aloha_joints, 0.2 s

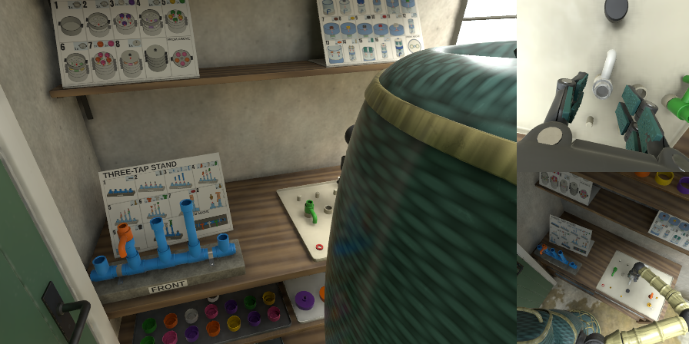R joints 105 60 47 110 -93 -60 58, 652 -377 93, -1 0 -100, 18 98 0, 56. Torso joints 772. Base. Camera -90 328 722, 81 -34 -48, -41 -91 -4
[1.831, 1.050, 0.827, 1.921, -1.621, -1.046, 1.016, 0.50, 0.772, 0.000, 0.000, 0.000]

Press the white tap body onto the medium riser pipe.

[1.795, 1.038, 0.822, 1.903, -1.642, -1.012, 1.023, 0.50, 0.772, 0.000, 0.000, 0.000]
